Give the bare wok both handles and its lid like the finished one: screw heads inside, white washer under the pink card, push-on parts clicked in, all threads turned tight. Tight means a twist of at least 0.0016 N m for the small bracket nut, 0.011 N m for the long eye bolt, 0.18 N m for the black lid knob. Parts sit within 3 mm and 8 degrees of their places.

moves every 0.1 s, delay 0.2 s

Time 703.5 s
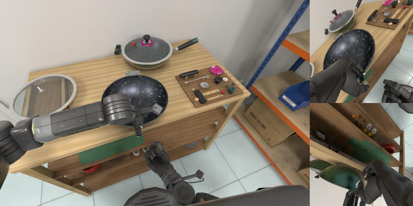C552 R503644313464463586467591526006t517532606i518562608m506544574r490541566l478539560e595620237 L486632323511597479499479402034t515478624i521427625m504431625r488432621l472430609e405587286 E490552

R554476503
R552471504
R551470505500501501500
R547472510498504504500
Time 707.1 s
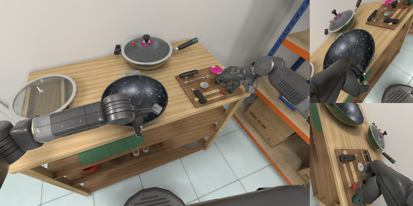C552 R587633379515597517419502559006t517532606i518562608m506544574r490541566l478539560e617584283 L485632323510597479499479402034t515478624i521427625m504431625r488432621l472430609e404587285 E490552

R500517501
R500508499
hold
R500499499
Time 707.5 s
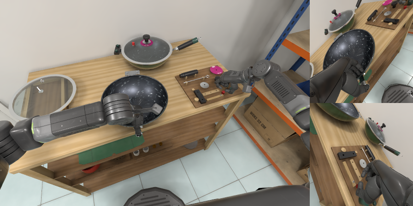C552 R588643381508599511423499564006t517532606i518562608m506544574r490541566l478539560e612588286 L485632323510597479499479402034t515478624i521427625m504431625r488432621l472430609e404587285 E490552

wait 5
R499498499
R498497498
hold
hold
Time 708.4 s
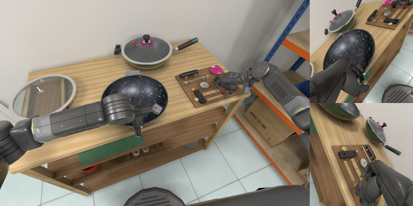C552 R588644381509599511423500564006t517532606i518562608m506544574r490541566l478539560e612588286 L485632323510597479499479402034t515478624i521427625m504431625r488432621l472430609e404587285 E490552

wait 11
Lt500493499
hold
hold
hold
hold
hold
hold
hold
hold
R499502499 Lm500502500
R499506499
R499511498
R499513498
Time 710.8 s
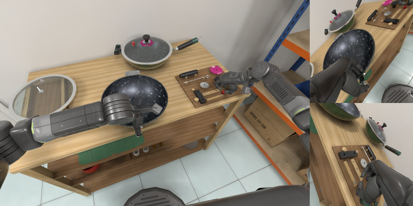C552 R588644381509599511423500564006t517532606i518562608m506544574r490541566l478539560e612588286 L485632323510597479499479402034t515478624i521427625m504431625r488432621l472430609e404587285 E490552

R499513499
R499511499
R500507499
R500503499
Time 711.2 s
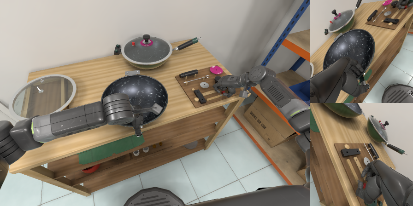C552 R588649381509599511423500564006t517532606i518562608m506544574r490541566l478539560e610591286 L485632323510597479499479402034t515478624i521427625m504431625r488432621l472430609e404587285 E490552

R499500499
hold
hold
hold
hold
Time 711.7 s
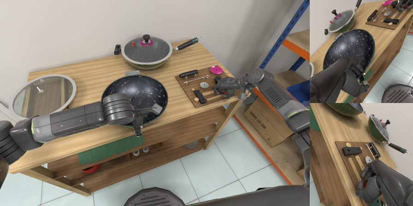C552 R588652381509599511423500564006t517532606i518562608m506544574r490541566l478539560e609592286 L485632323510597479499479402034t515478624i521427625m504431625r488432621l472430609e404587285 E490552

Rt500501500i500498500
Rt500505500i500495500
hold
Ri501495500
Ri501495500 Lt501493499
Rt500501500i501495499
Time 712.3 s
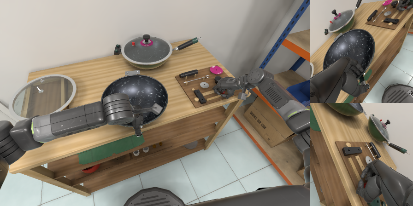C552 R588652381509599511423500564000t517536606i518557608m506543574r490541566l478539560e609592286 L485632323510597479499479402034t515478624i521427625m504431625r488432621l472430609e404587285 E490552

Rt500498499i500499499
Rt501501498i500497498m500500498r500500498l501500498 Lt500493499
Rt501502498i500497498m500500497r500500497
R499500499t501504498m500500497r500500497l501500497
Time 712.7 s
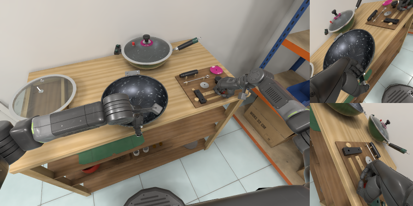C552 R588652381509599511423500564000t517535606i519554608m506544574r490541566l478539560e610592286 L485632323510597479499479402034t515478624i521427625m504431625r488432621l472430609e404587285 E490552

Ri501497498m500500497r500500497
Rm500500497r500500497l500500498
Rm500500497r500500497l500500498
Rm500500497r500500497l500500498 Lm499503499
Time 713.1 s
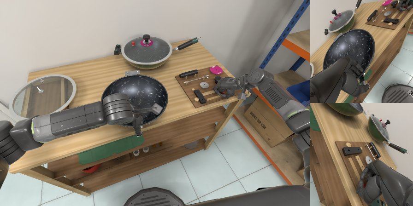C552 R588652381509599511423500564000t518535606i519554608m506544569r490540562l479540556e609592286 L485632323510597479499479402034t515478624i521427625m504431625r488432621l472430609e404587285 E490552

hold
R499500499m500500497r500501498l500501498
Lm500502500
R499499499
Rt500504499m500501500r499501499l500501499
hold
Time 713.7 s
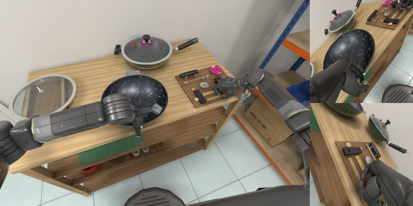C552 R588652381509599511423500564000t518535606i519554607m506544565r490541558l479541553e609592286 L485632323510597479499479402034t515478624i521427625m503431625r488432621l472430609e404587285 E490552

hold
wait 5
R499498499
R500496500t500503499i500497499
R500494500
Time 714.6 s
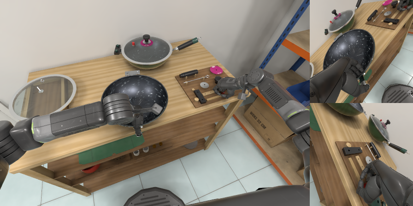C552 R588652381509599511423500564000t518536606i519554608m506545565r490542558l478541552e609592286 L485632323510597479499479402034t515478624i521427625m503431625r488432621l472430609e404587285 E490552

R499491500m500500501r500500501l501499501
R499489499
R500486499t501502499m500499502r500500501
R500484499r500500501l500500501 Lm501502499
